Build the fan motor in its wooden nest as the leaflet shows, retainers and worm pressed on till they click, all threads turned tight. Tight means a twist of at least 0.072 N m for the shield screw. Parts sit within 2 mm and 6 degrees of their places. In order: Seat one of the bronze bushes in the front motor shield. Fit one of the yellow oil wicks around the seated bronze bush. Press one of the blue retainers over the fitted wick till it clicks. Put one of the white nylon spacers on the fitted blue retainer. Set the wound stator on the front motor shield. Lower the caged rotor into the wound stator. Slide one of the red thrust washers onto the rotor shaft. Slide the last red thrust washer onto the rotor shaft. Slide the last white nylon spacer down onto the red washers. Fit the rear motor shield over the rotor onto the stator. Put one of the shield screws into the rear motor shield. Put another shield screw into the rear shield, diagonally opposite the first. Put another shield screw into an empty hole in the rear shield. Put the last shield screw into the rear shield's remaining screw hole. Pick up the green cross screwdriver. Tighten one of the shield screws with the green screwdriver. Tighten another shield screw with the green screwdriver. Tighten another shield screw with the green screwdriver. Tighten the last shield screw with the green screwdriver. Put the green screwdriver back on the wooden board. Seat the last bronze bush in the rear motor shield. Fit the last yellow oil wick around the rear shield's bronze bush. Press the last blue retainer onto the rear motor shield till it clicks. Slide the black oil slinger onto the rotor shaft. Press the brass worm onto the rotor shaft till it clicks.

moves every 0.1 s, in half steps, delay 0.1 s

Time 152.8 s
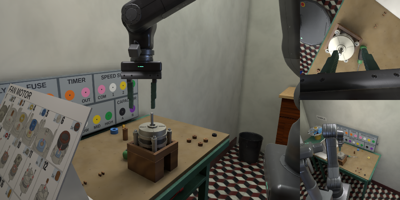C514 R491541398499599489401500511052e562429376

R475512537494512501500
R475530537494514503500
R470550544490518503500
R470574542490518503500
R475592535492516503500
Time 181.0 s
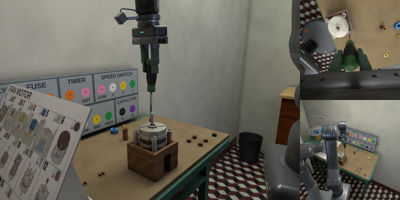C514 R499517411503600505430499572033e576424374

R502498498500384500500
R502498498500384500500
R500500500500384500500
R502500500500384500500
R502498500500384500500
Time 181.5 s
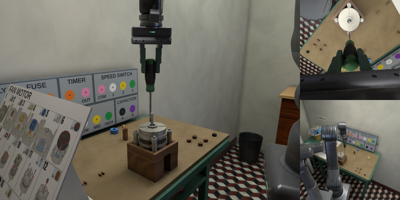C514 R499517411497600505404499473033e579423374

R502498500500384498500
R500498498500382498500
R500500498500382500500
R502500498500384500500
R504498501500384500500
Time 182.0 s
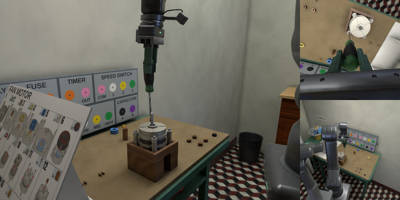C514 R499517410494600500479499402033e580423374

R502498500500384500500
R502498500500384500500
R502498498500382500500
R502498498500382500500
R502500500500384500500
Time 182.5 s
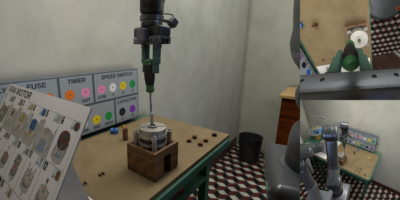C514 R499517410497600495576499435033e578424375

R502498500500384500500
R502498500500384500500
R502500498500390500500
R502508498500430500500
R502514500
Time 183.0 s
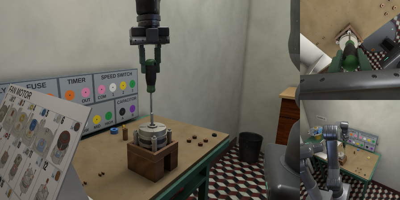C514 R499518410503600495595499530033e575425376

R502510500
R502506500500500500500
hold
hold
R502506500500548500500
R502506500500598500500
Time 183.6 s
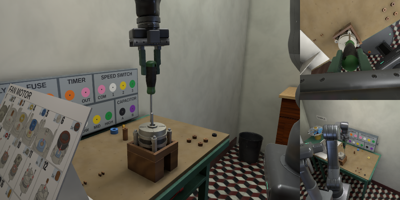C514 R499519410503600495594499535033e574425376

R502506500500618500500
R502506498500620500500
R500506498500620500500
R500506500500620500500
R500506500500620500500
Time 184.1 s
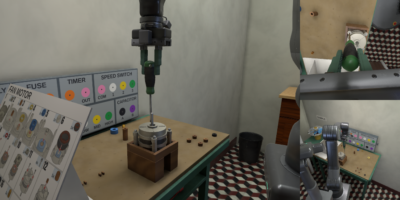C514 R499519410497600495581499441033e577424376

R500506500500620500500
R500506500500620500500
R502506500500620500500
R502506500500622502500
R502506500500622502500
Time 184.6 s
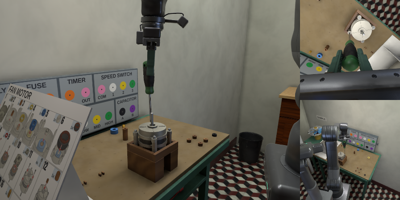C514 R499519410494600500485500401033e579423374

R500506500498620500500
R500506500498620500500
R502506500500620502500
R502506500500620502500
R502506500500620502500
